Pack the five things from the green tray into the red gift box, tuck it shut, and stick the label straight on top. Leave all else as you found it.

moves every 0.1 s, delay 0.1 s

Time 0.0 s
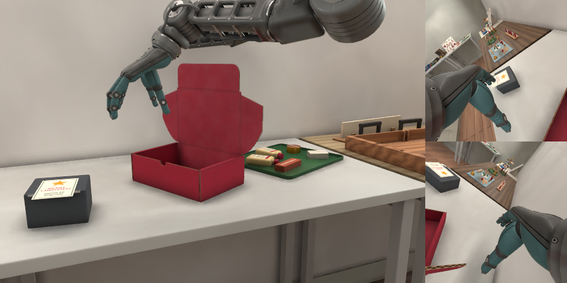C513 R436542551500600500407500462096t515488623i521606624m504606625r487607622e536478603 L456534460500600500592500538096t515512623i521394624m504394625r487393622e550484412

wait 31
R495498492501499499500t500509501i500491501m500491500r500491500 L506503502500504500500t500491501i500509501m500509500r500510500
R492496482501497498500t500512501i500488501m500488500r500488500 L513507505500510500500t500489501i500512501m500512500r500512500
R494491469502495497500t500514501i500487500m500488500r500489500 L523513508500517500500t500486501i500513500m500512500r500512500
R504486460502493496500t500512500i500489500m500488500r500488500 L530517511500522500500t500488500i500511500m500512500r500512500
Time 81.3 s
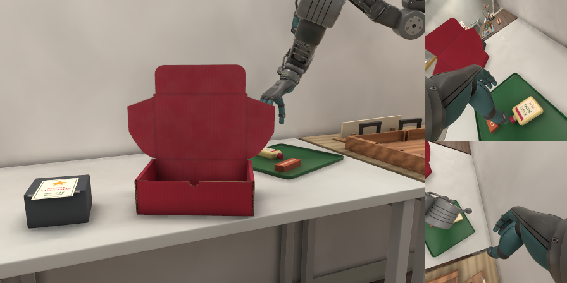C513 R582488602524597491410526534040t515519624i521574625m504575625r488575622e671479605 L543559556500600500581500559076t515499624i521408626m504408625r488407621e561475488

L499531518
L500523506500499500500
L499512499
hold
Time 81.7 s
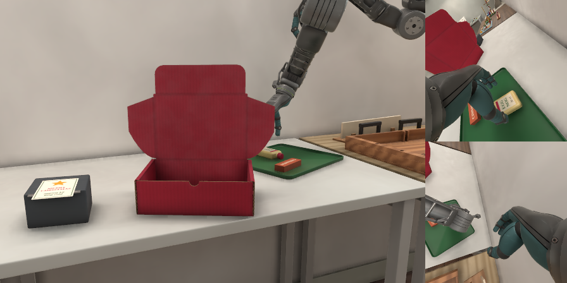C513 R582488602524597491410526534040t515519624i521574625m504575625r488575622e671479605 L542571565500600500578500563076t515499624i521408626m504408625r488407621e566476504

hold
hold
L500509499
L500517499
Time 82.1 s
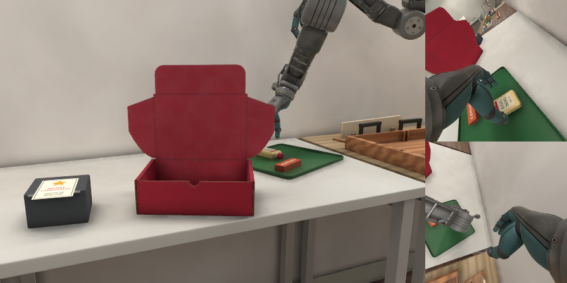C513 R582488602524597491410526534040t515519624i521574625m504575625r488575622e671479605 L542572565500600500578500563076t515499624i521408626m504408625r488407621e567476505

L501524500
L501525500
L500522500
L500516499
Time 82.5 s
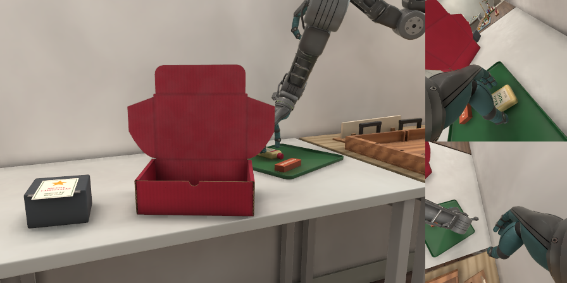C513 R582488602524597491410526534040t515519624i521574625m504575625r488575622e671479605 L542582565500600500578500563076t515499624i521408626m504408625r488407621e570476511

L500509499
L500503500
hold
Lt500494500i500504500m500505500r500506500
hold
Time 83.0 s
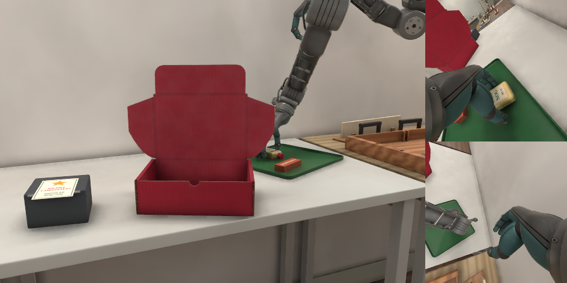C513 R582488602524597491410526534040t515519624i521574625m504575625r488575622e671479605 L542585564500600500578500563076t515499624i521408626m504408625r488407621e572475516

Lt500495500i500504500m500505500r500505500
Lt500495500i500504500m500505500r500505500
Lt500495500i500504500m500505500r500505500
Li500505500m500505500r500505500
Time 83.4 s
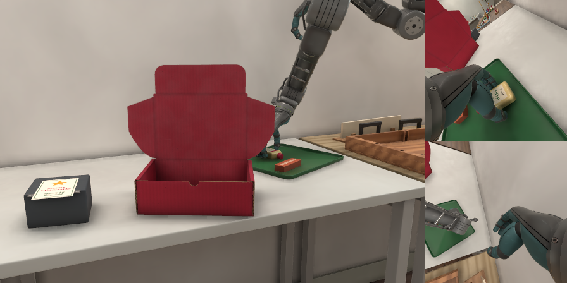C513 R582488602524597491410526534040t515519624i521574625m504575625r488575622e671479605 L542585564500600500578500563064t515492624i521413625m504414625r488414621e572475516

Lt500496500i500505500m500505500r500505500
Lt500496500i500505500m500505500r500505500
Lt500496500i500505500m500505500r500505500
Lt500496500i500505500m500505500r500505500
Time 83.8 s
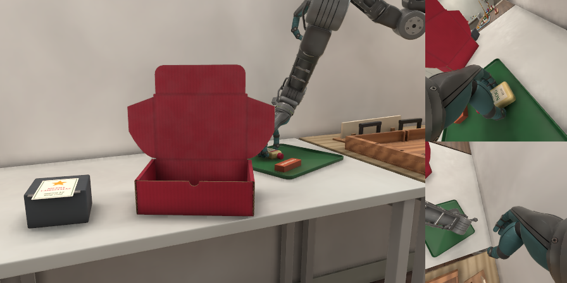C513 R582488602524597491410526534040t515519624i521574625m504575625r488575622e671479605 L542585564500600500578500563052t515487624i521419625m504420625r488421621e572475516

Lt500501500i500505500m500500499r499500500
Lt500499500i500501500m500501500r499500500
Lt500492499i500503499m500502499r500501500
Lt500484498i500506499m500504499
